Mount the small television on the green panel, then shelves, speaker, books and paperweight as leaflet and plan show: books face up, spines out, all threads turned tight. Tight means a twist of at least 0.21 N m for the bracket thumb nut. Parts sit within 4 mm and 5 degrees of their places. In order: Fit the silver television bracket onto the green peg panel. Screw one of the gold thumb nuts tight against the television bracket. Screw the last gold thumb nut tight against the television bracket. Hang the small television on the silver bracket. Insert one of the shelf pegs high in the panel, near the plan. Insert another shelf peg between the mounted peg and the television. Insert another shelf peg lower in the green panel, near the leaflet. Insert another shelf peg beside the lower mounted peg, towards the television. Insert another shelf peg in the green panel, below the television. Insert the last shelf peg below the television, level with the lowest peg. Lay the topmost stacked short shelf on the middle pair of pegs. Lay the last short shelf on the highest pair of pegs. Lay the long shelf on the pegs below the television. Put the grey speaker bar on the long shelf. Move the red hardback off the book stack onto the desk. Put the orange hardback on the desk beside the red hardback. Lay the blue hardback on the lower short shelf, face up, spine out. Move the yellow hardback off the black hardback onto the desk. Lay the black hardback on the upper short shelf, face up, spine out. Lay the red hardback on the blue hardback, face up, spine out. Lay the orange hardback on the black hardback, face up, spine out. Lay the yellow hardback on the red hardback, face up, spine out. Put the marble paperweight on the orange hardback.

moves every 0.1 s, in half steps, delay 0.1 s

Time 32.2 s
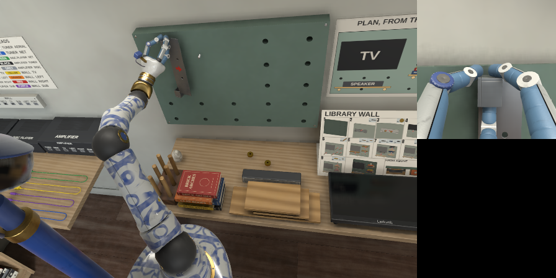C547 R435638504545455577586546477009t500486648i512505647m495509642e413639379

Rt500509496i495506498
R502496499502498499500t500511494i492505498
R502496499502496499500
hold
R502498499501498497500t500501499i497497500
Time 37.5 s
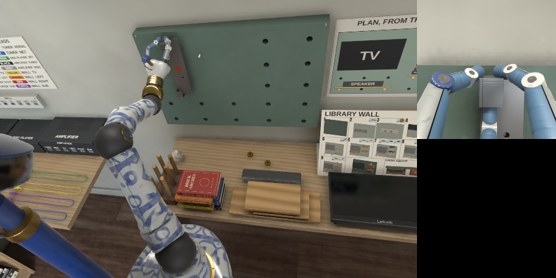C547 R434638502522452585589545502011t500488647i513511647m495510642e418633375

hold
hold
hold
hold
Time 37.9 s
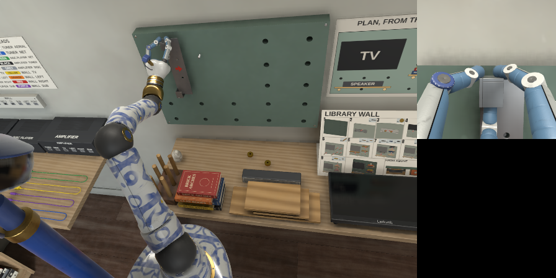C547 R434638503522452585589545502011t500488647i513511648m495511642e418633375

R498496501
R496496501
hold
hold
R498496501
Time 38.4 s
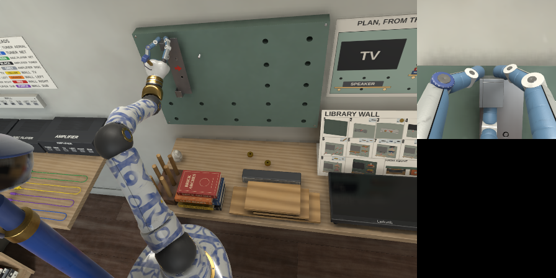C547 R433638503522452585589545502011t500489646i513511647m495510642e418634375

hold
hold
hold
R499496504496502499500
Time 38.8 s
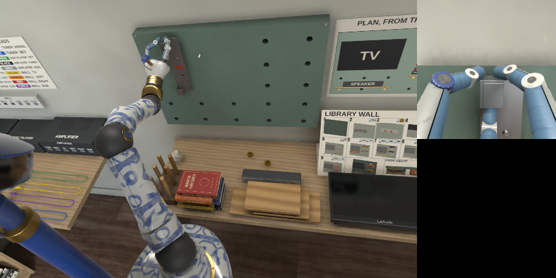C547 R433638503522452585589545502011t500489646i513512647m494510642e418634376

R499496509489504497500
R499496511487504498500
R497498511486502496500
R492500509488502489500
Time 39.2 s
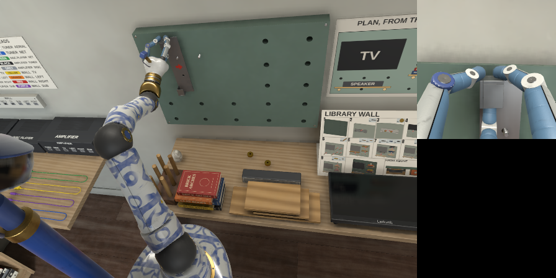C547 R433638505523459588590544497010t500490646i512512647m494510642e418633374

R487504504491500480500
R483508506491500473500
R481510506491500472500
R479512507489502468500
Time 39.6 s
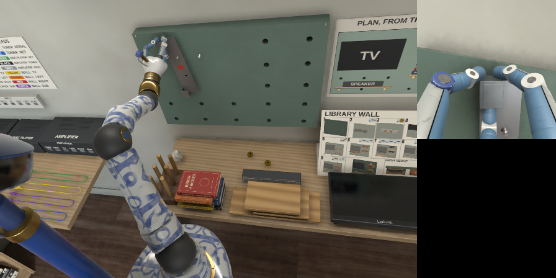C547 R430640507518463591596529493010t500490646i512512647m494510642e418632374

R477514508489502466500e485506499
R478518509486502465500e485508499
R480520509486502465500e489506499
R483520506488502464500e490504501
